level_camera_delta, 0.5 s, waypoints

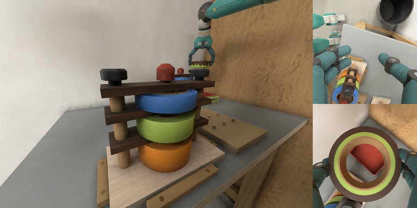R 269 -43 681, 19 86 47, 93 -1 -36, 104, tips 0 -62 146, 12 58 147, -12 59 147. L -238 -79 68, 0 100 0, -66 0 75, 44, tips 0 31 145, 12 -30 146, -12 -30 147. Base. Head -46 18. Camera 1009, 0 31 95, 100 0 0

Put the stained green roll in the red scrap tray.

R553602531501500499485t500513502i500491501m500489501 L500500500500500500501t500500500i500500500m500500500 B500500500
